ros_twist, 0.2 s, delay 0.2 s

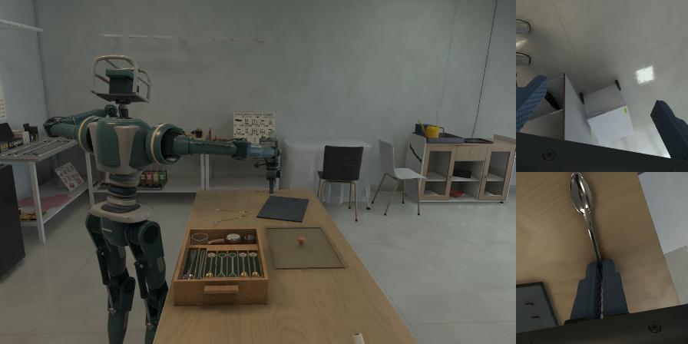R 527 -505 982, -1 0 -100, 95 31 -1, 4. L 368 379 1164, 23 -11 -97, 97 1 23, 110. Base. Camera -1190 -1265 1577, 87 43 -25, 45 -89 2

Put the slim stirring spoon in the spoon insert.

right_twist: {linear: {x: 0.000, y: -0.001, z: 0.052}, angular: {x: 0.01, y: -0.01, z: 0.02}}
right_gripper: {position: 0.000}
left_twist: {linear: {x: 0.000, y: 0.000, z: 0.000}, angular: {x: 0.00, y: 0.00, z: 0.00}}
left_gripper: {position: 0.110}
cmd_vel: {linear: {x: 0.000, y: 0.000}, angular: {z: 0.00}}
